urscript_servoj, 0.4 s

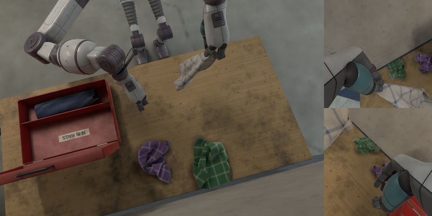R joints 112 52 -58 110 66 -84 37, 776 -212 983, 0 -1 -100, 97 25 0, 25, tips 21 35 153, 30 81 155, 5 81 155. L joints 146 27 -65 82 72 -104 49, 808 66 1300, 0 1 -100, -100 1 0, 0, tips 20 -50 154, 30 -61 154, 5 -65 155. Torso joints 287. Base. Camera 1165 -186 2020, -29 6 -96, 30 95 -4
servoj([1.9604, 0.9144, -1.0207, 1.9236, 1.1453, -1.4615, 0.6528]) # right
rq_move(200) # right
set_thumb([0.021, 0.035, 0.153]) # right
set_index([0.030, 0.081, 0.155]) # right
set_middle([0.005, 0.081, 0.155]) # right
servoj([2.5453, 0.4638, -1.1364, 1.4291, 1.2529, -1.8184, 0.8576]) # left
rq_move(255) # left
set_thumb([0.020, -0.050, 0.154]) # left
set_index([0.030, -0.061, 0.154]) # left
set_middle([0.005, -0.065, 0.155]) # left
set_torso([0.287])
set_base([0.000, 0.000, 0.0000])

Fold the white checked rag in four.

servoj([1.9669, 0.9006, -1.0258, 1.9210, 1.1391, -1.4721, 0.6584]) # right
servoj([2.5271, 0.4744, -1.1243, 1.4779, 1.2557, -1.8236, 0.8950]) # left
set_thumb([0.025, -0.087, 0.139]) # left
set_index([0.028, -0.040, 0.144]) # left
set_middle([0.007, -0.053, 0.149]) # left
set_base([0.000, 0.001, 0.0001])
